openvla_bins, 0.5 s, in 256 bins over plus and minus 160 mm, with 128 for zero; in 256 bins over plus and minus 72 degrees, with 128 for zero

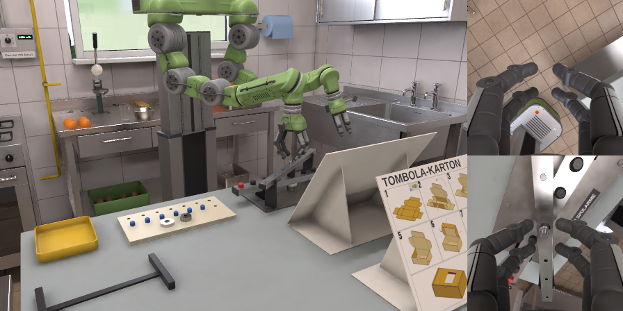R 202 -3 1340, 3 95 31, -85 -14 51, 26, tips 18 -21 146, 18 21 146, -18 21 146, -18 -21 146. L 481 -107 1662, 35 90 25, -8 30 -95, 17, tips 18 16 146, 18 -17 147, -18 -16 147, -18 17 147. Base. Camera 554, -1 -95 -31

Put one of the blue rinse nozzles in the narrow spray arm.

66 125 90 111 115 134 64 128 127 128 128 129 128 128 130 129 128 127 128 128 128 128 128 128 128 34 128 128 128 128 128 128 128 128 128 128 128 128 128 128 128
